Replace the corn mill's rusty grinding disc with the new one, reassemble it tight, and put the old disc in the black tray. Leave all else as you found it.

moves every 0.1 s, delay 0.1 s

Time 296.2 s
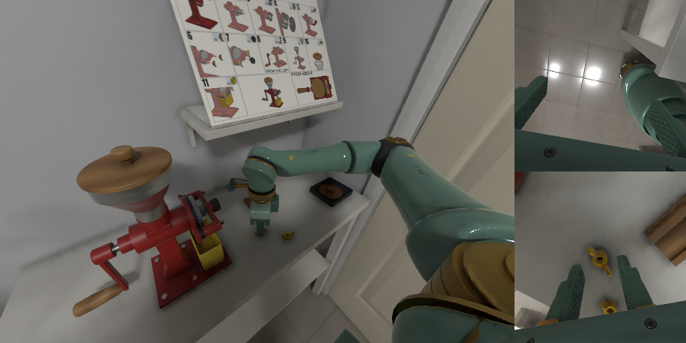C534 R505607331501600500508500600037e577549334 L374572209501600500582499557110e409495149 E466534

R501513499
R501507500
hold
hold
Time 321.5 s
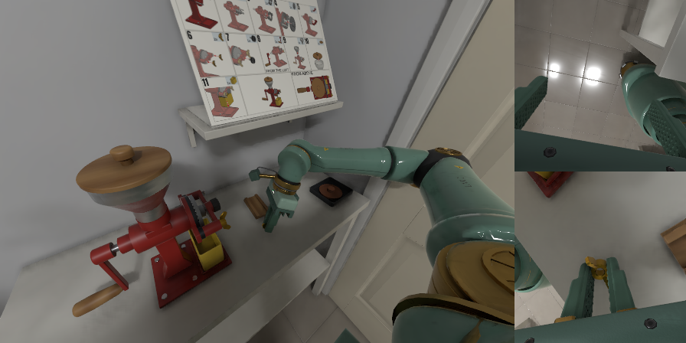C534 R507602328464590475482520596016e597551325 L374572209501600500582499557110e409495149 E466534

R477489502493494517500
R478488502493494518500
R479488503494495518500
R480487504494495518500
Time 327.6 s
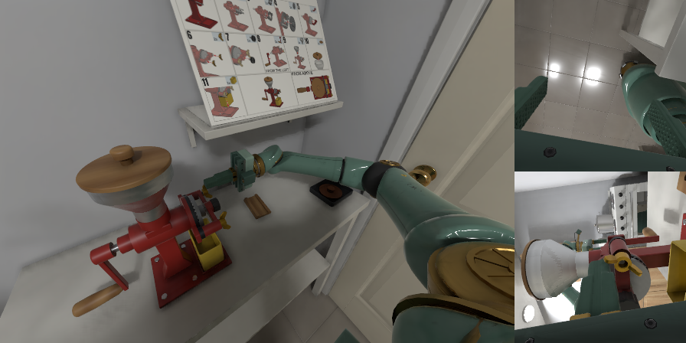C534 R469567335418499443493599509000e577562332 L374572209501600500582499557110e409495149 E466534

R493518508506501504500
R496524505506501503500
R500523500505501503500e497507499
R504517495505500504500
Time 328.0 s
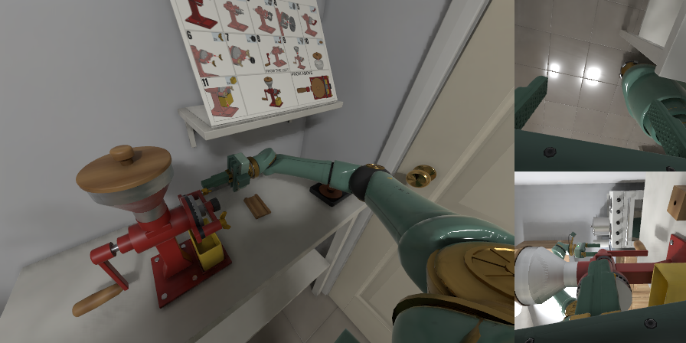C534 R466575340418499443487597518000e572566332 L374572209501600500582499557110e409495149 E466534

R510512486506500504500
R514508480506500503500
R513503480505500503500
R511495484505500504500
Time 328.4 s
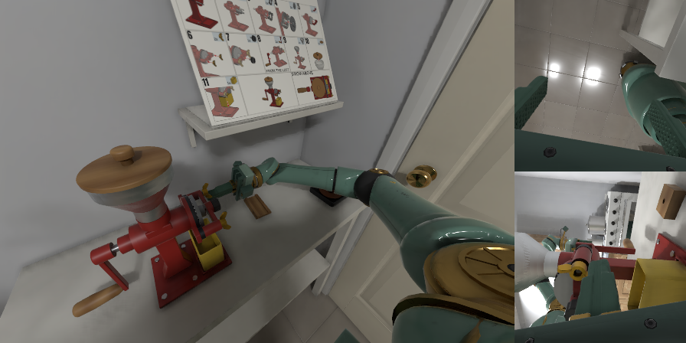C534 R470579334418500443482595526000e578568330 L374572209501600500582499557110e409495149 E466534

R508484488506500504500
R507477490505499504500
R503476496505499504500
R499480502505499504500
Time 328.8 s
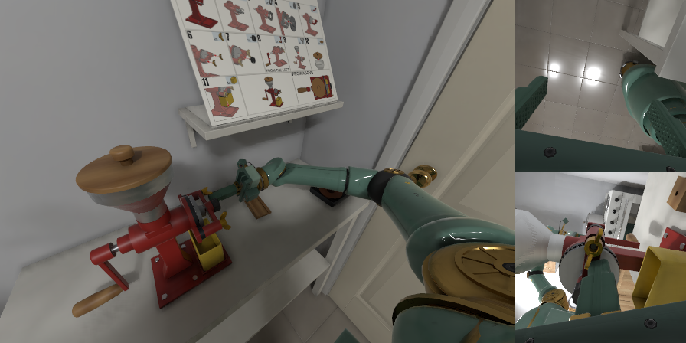C534 R473573329418499443476591533000e583565329 L374572209501600500582499557110e409495149 E466534

R493483511505500504500
R488486517505500504500
R487493518506500504500
R489501515506500504500
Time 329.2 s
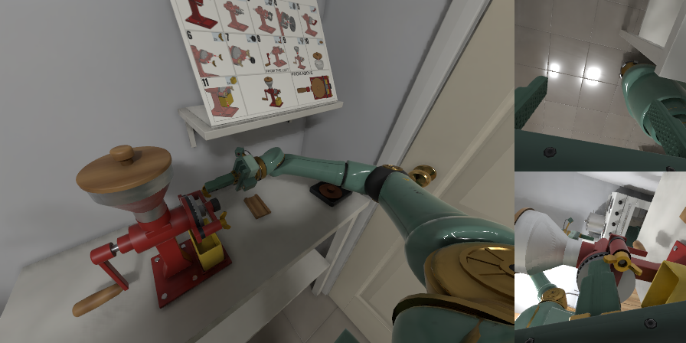C534 R469566334418499443471587540000e577564331 L374572209501600500582499557110e409495149 E466534

R491512513505500504500
R491519512505501504500
R494522508506501503500
R500520500506500503500
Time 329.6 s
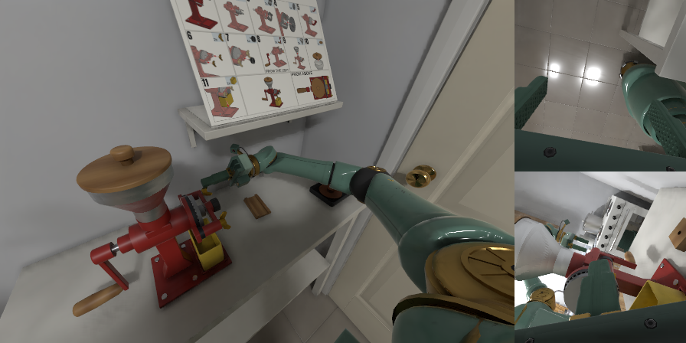C534 R465572340418499443466581547000e571568332 L374572209501600500582499557110e409495149 E466534

R506518490505500503500
R511516484505500504500
R512510483506500504500
R511502484506500503500e517498496
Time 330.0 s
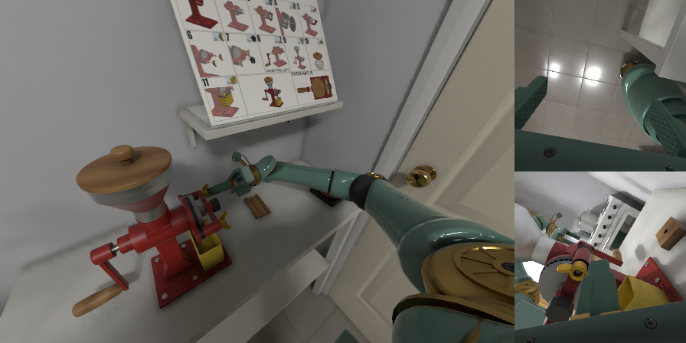C534 R467579336418499443463576553000e574571330 L374572209501600500582499557110e409495149 E466534

R511491484505500503500e518493497
R511483484505500504500e517491497
R508480489505500504500
R503480496505500504500
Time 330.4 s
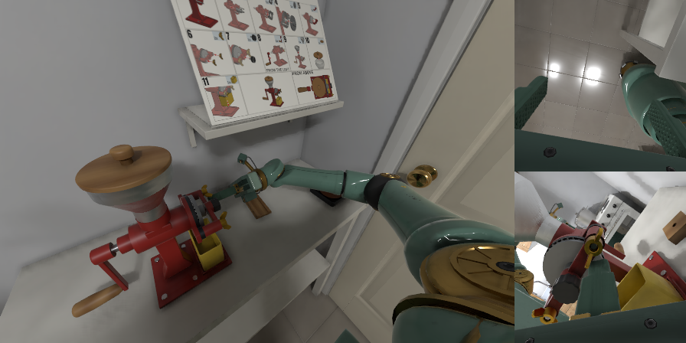C534 R472575329417500444459569560000e583568328 L374572209501600500582499557110e409495149 E466534

R496480505505499504500
R492479512506499504500
R490484514506500504500
R490493515505501504500
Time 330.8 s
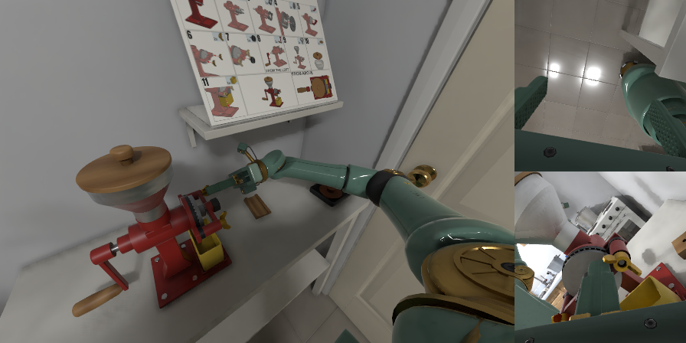C534 R470567332418500443455561565000e579566330 L374572209501600500582499557110e409495149 E466534

R488505516505500504500
R487513517505500504500
R490516513505501504500
R496518506506501503500
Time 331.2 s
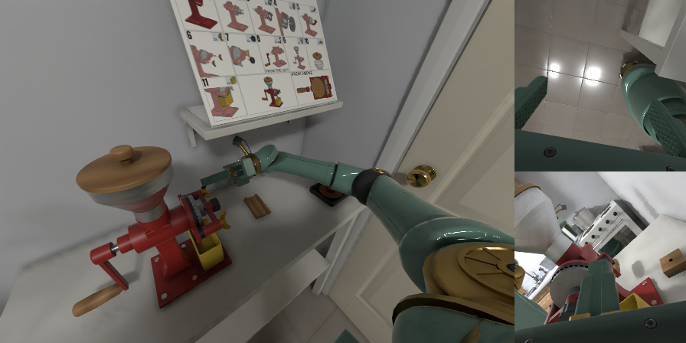C534 R466570339418499443451553569000e571569331 L374572209501600500582499557110e409495149 E466534

R502520497506500503500
R506522491505500504500
R508519488505500504500
R510509486506500503500
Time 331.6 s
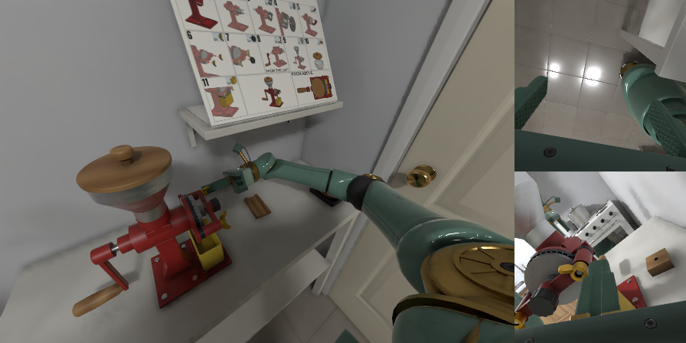C534 R466577338418499443449546573000e572572330 L374572209501600500582499557110e409495149 E466534

R512498482506500503500
R514491480505500504500
R511487484505500504500
R507484490505499504500
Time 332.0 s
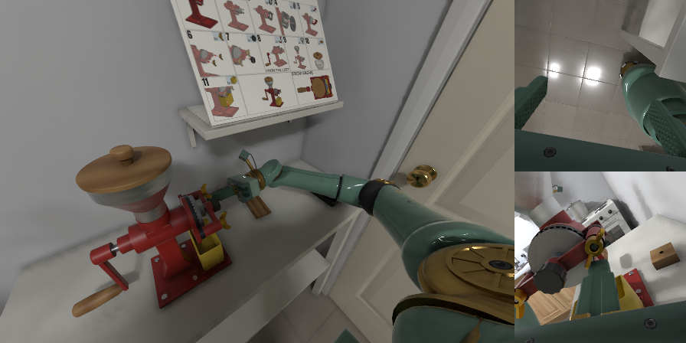C534 R471578331417499444448537577000e579573327 L374572209501600500582499557110e409495149 E466534

R501478498505499504500
R497475504506500504500
R494479508506500504500
R492487512505500504500
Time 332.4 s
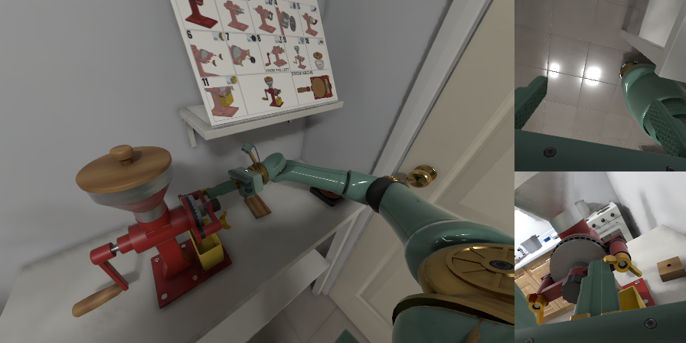C534 R472570329418500443446528579000e581570328 L374572209501600500582499557110e409495149 E466534

R488497517505500504500e482498507
R486503520505500504500
R488508517505500504500
R492513511506501503500
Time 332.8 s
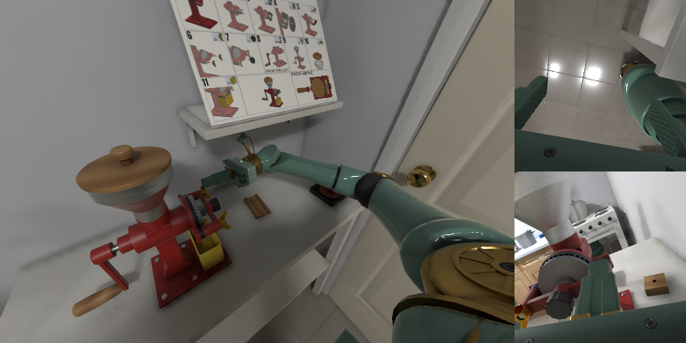C534 R466568337418499443443517581000e572570331 L374572209501600500582499557110e409495149 E466534

R497520504506501503500
R500524499505500503500
R501518498503500502500
hold
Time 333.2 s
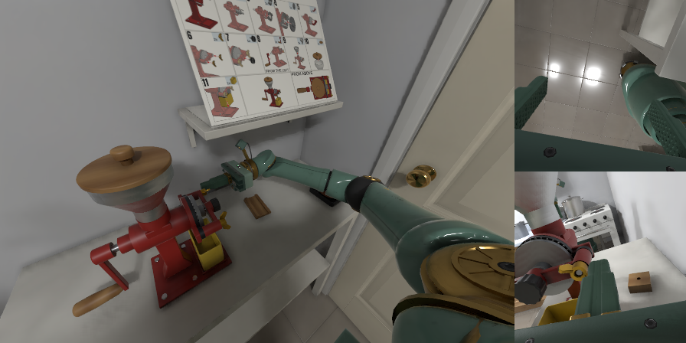C534 R465575339418499443443509582000e570573330 L374572209501600500582499557110e409495149 E466534

hold
hold
hold
R508500506
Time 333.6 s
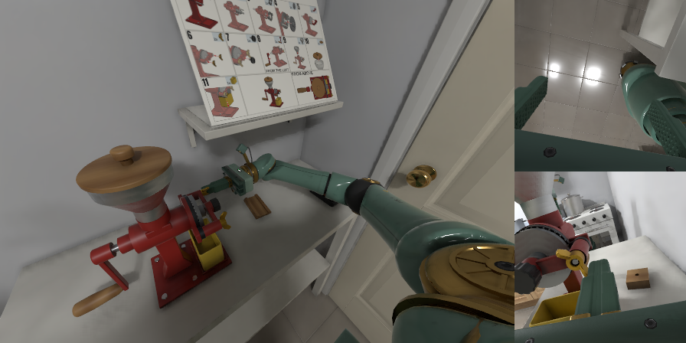C534 R465577339418500443443507582000e571574330 L374572209501600500582499557110e409495149 E466534

R516498509500500501532
R519492499503500502500
R515486486506500504500
R505488484507500505500
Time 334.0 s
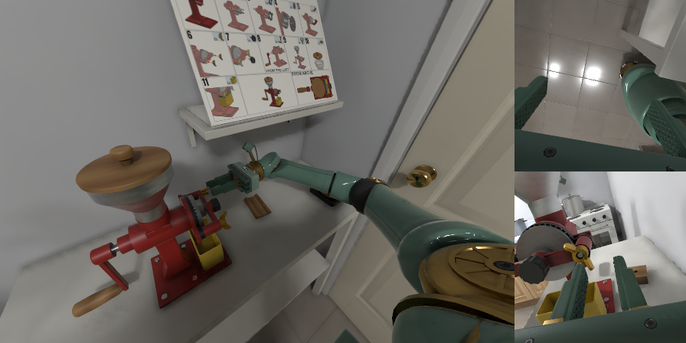C534 R470576340418499443443505582032e574573329 L374572209501600500582499557110e409495149 E466534

R494495488507500505500
R488499491507500505500
R489500492506500505500
R493500495504500503500
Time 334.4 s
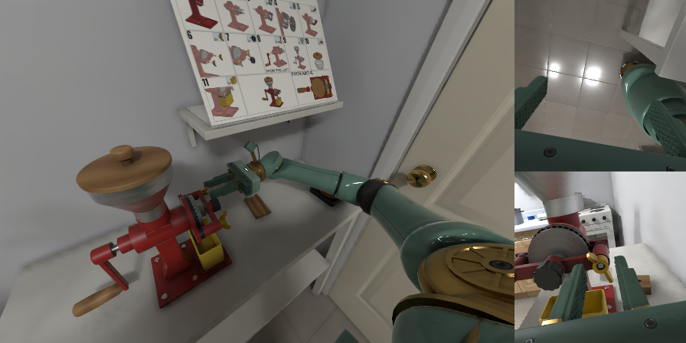C534 R469573334418499443444491582032e576574328 L374572209501600500582499557110e409495149 E466534

R497499497
hold
R500500499
R500500500500500500468
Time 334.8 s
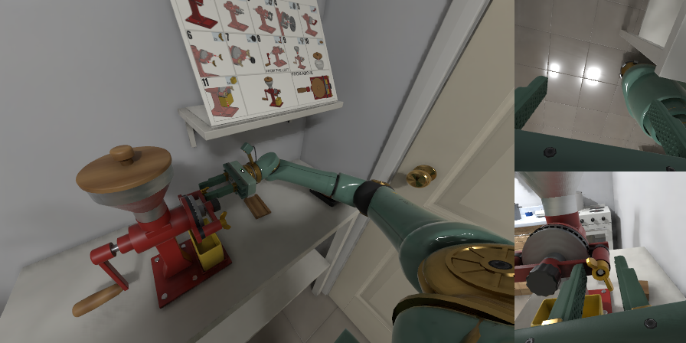C534 R467573333418499443444488582032e575574328 L374572209501600500582499557110e409495149 E466534

hold
hold
hold
R500500500498500498500
